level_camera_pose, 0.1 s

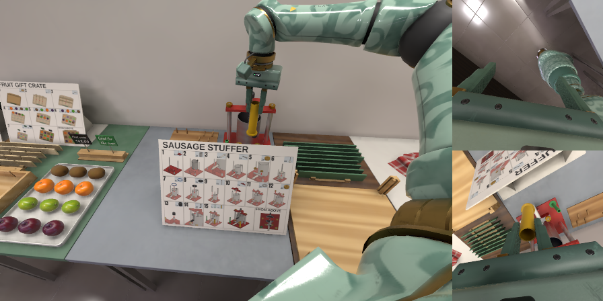R 85 283 478, 1 100 -2, -94 1 33, 25. L -511 283 -79, 0 100 1, 87 0 49, 110. Base. Camera 626, 0 69 72, 100 0 0
R521571370501600498406501533025 L372571230500600501587500549110 B500500500

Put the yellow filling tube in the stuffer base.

R531581377501600499405502532015
